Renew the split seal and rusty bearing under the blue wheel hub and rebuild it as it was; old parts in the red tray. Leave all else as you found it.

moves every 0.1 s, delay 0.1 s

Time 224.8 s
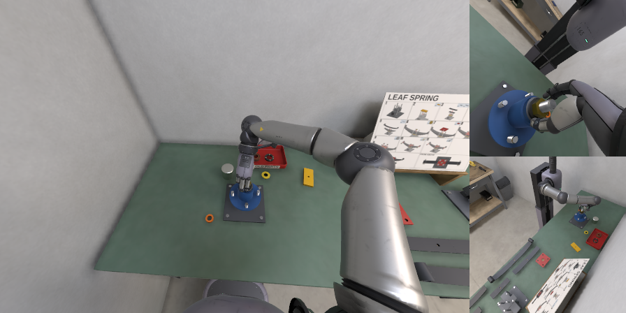C549 R510621325499600500495500400042t512512604i519567605m505566605r492534555e557560299 E504549

R499499498500429499500e462476501
R499499499500429499500e465465495
R499499499500429499500e474463491
R500499499500429500500
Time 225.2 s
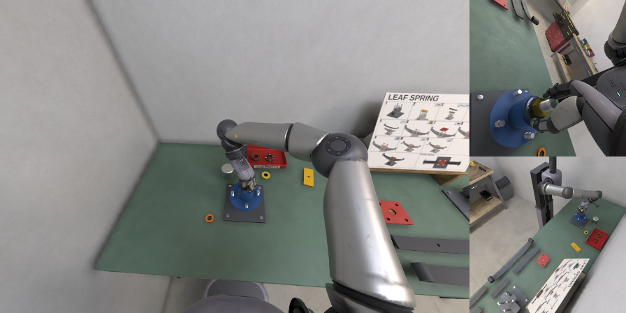C549 R510621325500600501562501422042t512512604i519567605m505566605r492534555e548554299 E504549

R501499499499428500500
R501499499499428500500
R500499499500429500500
R499499499500429500500
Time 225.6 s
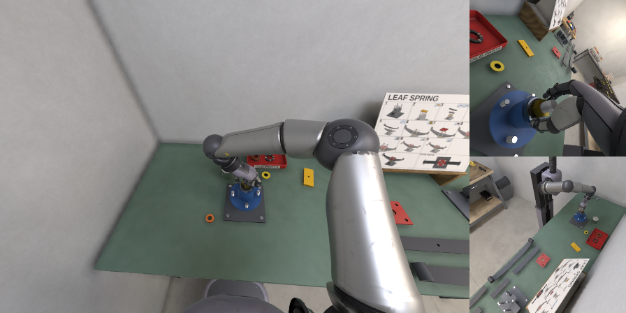C549 R511621326500600500600500504042t512512604i519567605m505566605r492534555e548543295 E504549

R499499499500429500500
R499499499500429499500
R499499498500429500500
R499499498500429500500
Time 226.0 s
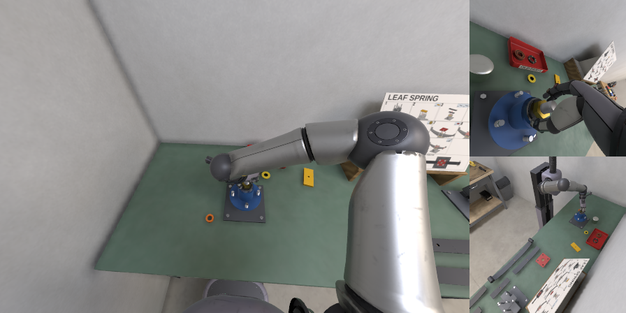C549 R511621326500600500565500576042t512512604i519567605m505566605r492534555e560538290 E504549

R499499498500437500500t500509500i500492500m500492500
R499499499501450500500t500512500i500488500m500489500
R499499499501466500500t500503500i500496500m500497500
Rt501506498i500498499m500498499r500500499
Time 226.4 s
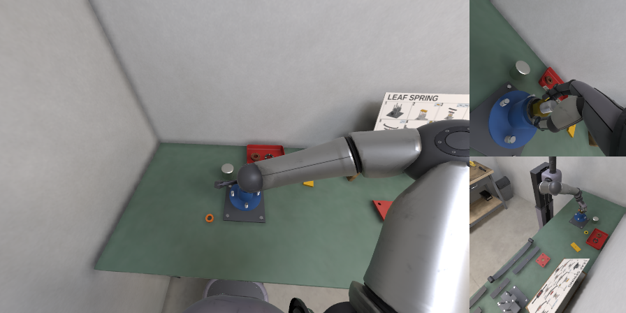C549 R510621325500600500502500600028t512519605i520559606m505560605r492534555e573538283 E504549

Rt501516495i499495498m500495497r500500498
Rt502526491i499489497m500489496
Ri499489497r500500498
R499499500500500500500t502524492i499486497m499487496r500500498
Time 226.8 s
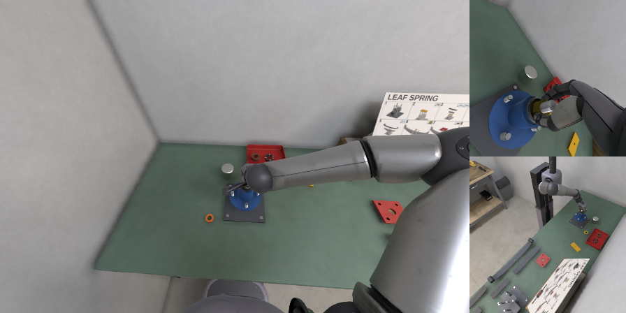C549 R510621325500600500491500600025t513522603i519559605m505559604r492534553e575538282 E504549

Rr500500498
Rr500500498
R499499500500501500500t503525491r500500498
R499499500500509500500
R499500500500519500500t502525491i499488496m500489496r500500498
R499500500500535500500
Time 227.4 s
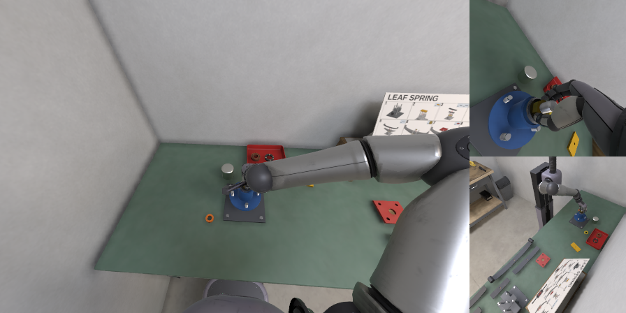C549 R510621325500600500494500600024t513521604i520558605m505558604r492534550e575538282 E504549

R499500500500550500500
R499500500500561499500i499488497r500501498
R499499500500565499500
R499500499500567499500e457511520
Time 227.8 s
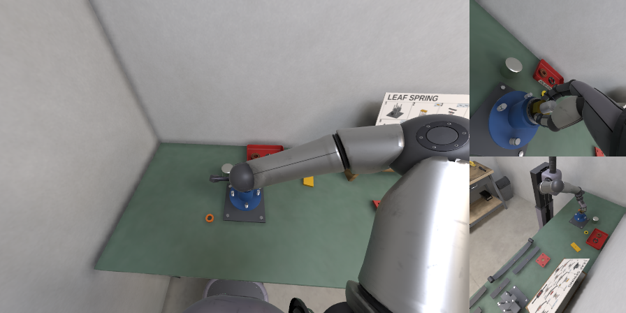C549 R511621326500600500551500586024t512521604i520558605m505558604r492534548e559537290 E504549

R499500499500567500500
R499500499500567500500t504524492r500501499
R499500499500567500500
R499500499500567499500
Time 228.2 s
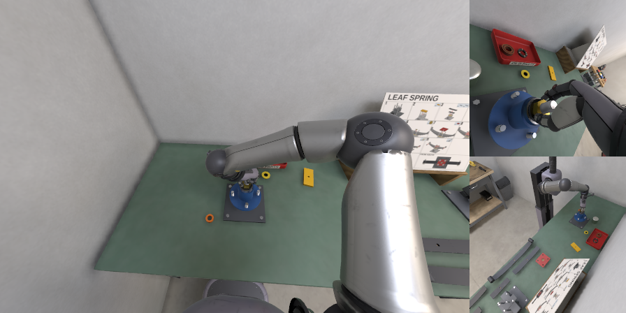C549 R511621325500600500597500526024t512521604i520558605m505559605r492535547e548543295 E504549

R499500499500567499500
R499500499500566500500
R498499499500563500500
R498499499500553500500
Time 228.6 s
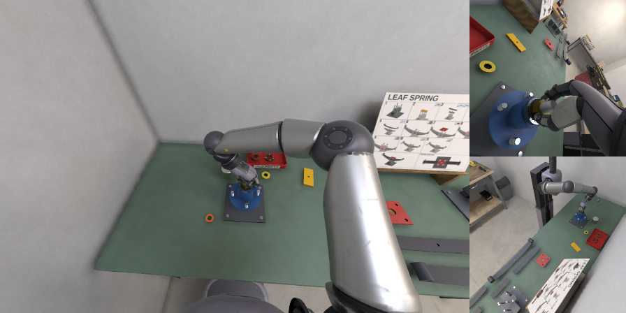C549 R511621325500600500591500459024t512522604i520558605m505559605r492536546e545548297 E504549

R498499499500539500500
R498499499500523500500
hold
hold
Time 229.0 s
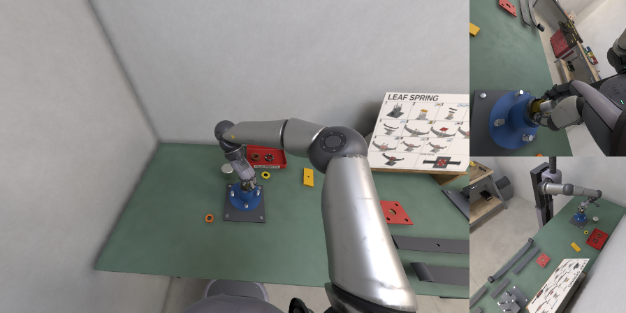C549 R510621325500600499558500419024t513522604i520559605m505559605r492536546e546551298 E504549

hold
hold
R498500499501509500500
R498500499501522500500
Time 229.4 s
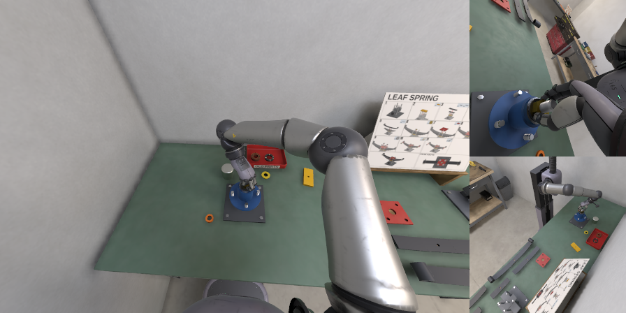C549 R510621325500600500555500416024t513522604i520559605m505559605r492536546e546552298 E504549

R498500499501541500500
R498500499500557500500
R498500499500568500500e540507494
R498500499500573500500e553510489
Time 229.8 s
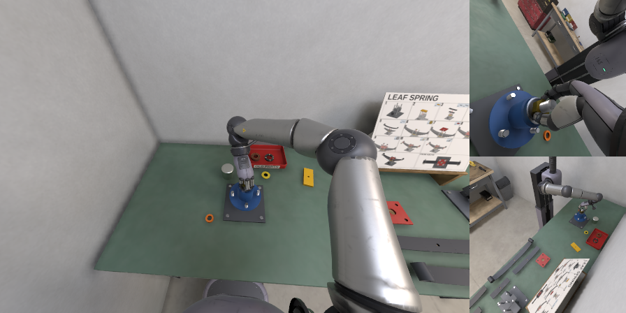C549 R510621325500600500501500400024t514522604i520559605m505559605r492536546e553553298 E504549

R498500499500574500500e562514483
R498499499500574500500e562509477
R498499499500575500500
R498499499500575500500
